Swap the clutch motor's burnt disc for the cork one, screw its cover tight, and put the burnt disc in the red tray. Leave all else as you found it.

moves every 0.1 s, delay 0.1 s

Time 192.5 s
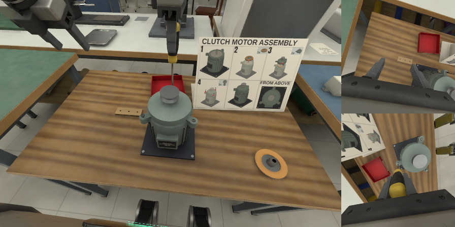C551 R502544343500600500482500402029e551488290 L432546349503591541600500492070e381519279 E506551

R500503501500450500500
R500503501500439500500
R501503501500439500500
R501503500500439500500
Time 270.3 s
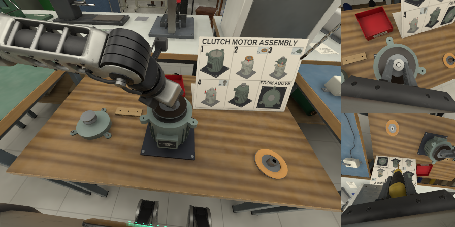C551 R574507313501596530404509475029e616496255 L500570322529586542582500443026e412520308 E506551

L499467522500497500500
L498479539501495500500
L497494548501495500500
L496502552501494499500
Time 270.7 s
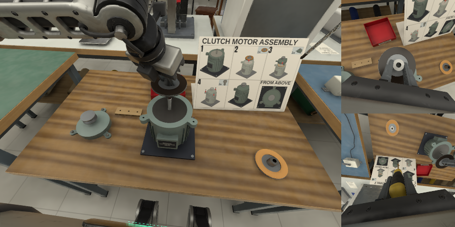C551 R574507313501596530404509475029e616496255 L499560333527586543585500447026e413516307 E506551

R500500500 L496507554501494499500
L496507554501494500500e511504506
L497507554500494500500
L497506554501494500500
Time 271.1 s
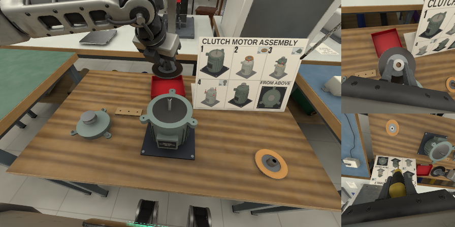C551 R574508313501596530404509475029e616496255 L498564360522586546590500456026e418520310 E506551

L496509553501494500500
L496511552501494500500
L497520548501494499500
L498529541501495499500
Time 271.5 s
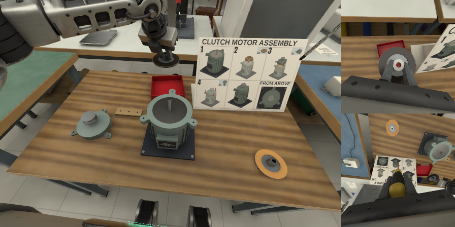C551 R574508313501596530404509475029e616496255 L497569379518586548593500463026e425523313 E506551

L499541529501497500500
L500548517501498500500
L500553507
L500552502
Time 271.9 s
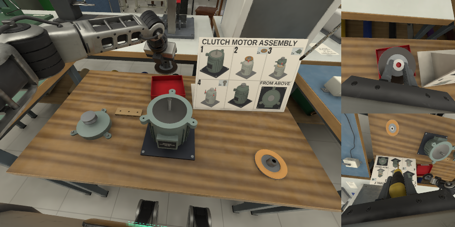C551 R574508313501596530404509475029e616496255 L496587391516586549595500468026e434532315 E506551

L501544499
L501532499
L500516499
L500505499
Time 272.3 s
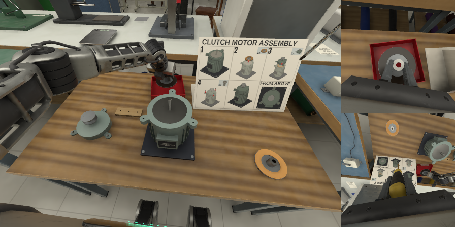C551 R574508313501596530404509475029e616496255 L496604391516586549595500468026e437542314 E506551

hold
hold
L500508500
L500517500
L500521500
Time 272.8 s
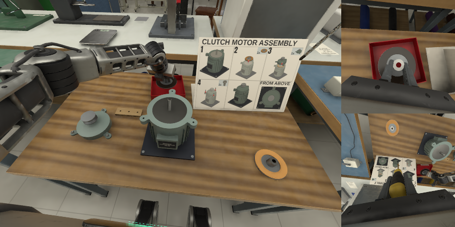C551 R574508313501596530404509475029e616496255 L496606391517586549595500468026e437543314 E506551

L500520500
L500519499
L501517500
L500511500
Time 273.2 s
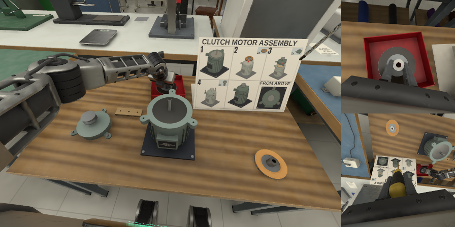C551 R574508313501596530404509475029e616496255 L496616391517586549595500468026e440549313 E506551

L500506500
hold
L500501500500500500524
hold
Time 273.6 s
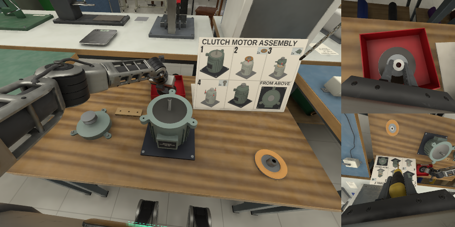C551 R574508313501596530404509475029e616496255 L496619391517586549595500468026e441550313 E506551

hold
hold
hold
hold
L500485498
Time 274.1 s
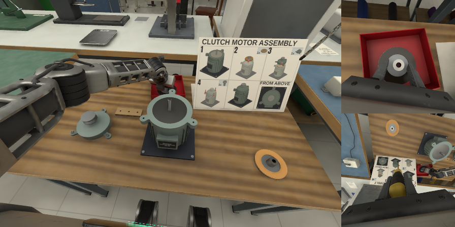C551 R574508313501596530404509475029e616496255 L496619391517586549595500468050e441550313 E506551

L499468497e486480504
L498459495e484474505
L499459491499501500500
L500459484499502500500
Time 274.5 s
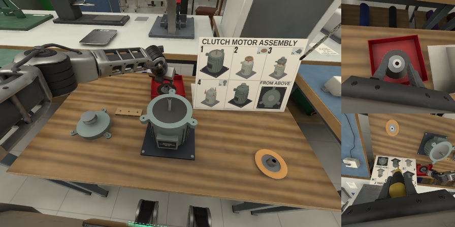C551 R574507313501596530404509475029e616496255 L496603388517586549594500467050e434540314 E506551

L501461475499503501500
L503465465499504501500
L504469458498504501500
L504472455498505501500
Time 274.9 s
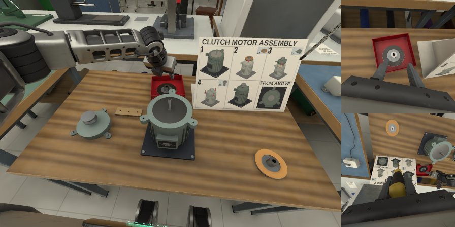C551 R574507313501596530404509475029e616496255 L496588374518586547593501462050e424532313 E506551

L504472455498505501500
L504473455497505501500
L504473455497505501500
L504472455498505501500e490483495
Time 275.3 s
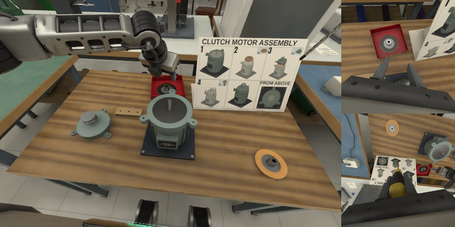C551 R574507313501596530404509475029e616496255 L498577357520588544590501456050e419527311 E506551

L504472454498505500500e493481495
L504472454497505500500
L504473455497505501500
L504474457498505501500
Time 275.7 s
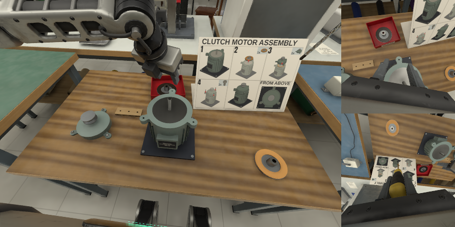C551 R574507313501596530404509475029e616496255 L499563335523589540586500449050e415518308 E506551

L504477461498505501500
L503483471498504501500
L503489482
L502495492
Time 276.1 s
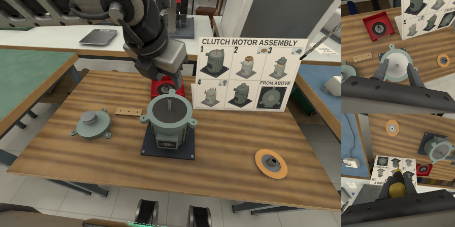C551 R574507313501596530404509475029e616496255 L500556323524590537583501444050e415513308 E506551

hold
hold
hold
B499500496
B497500483
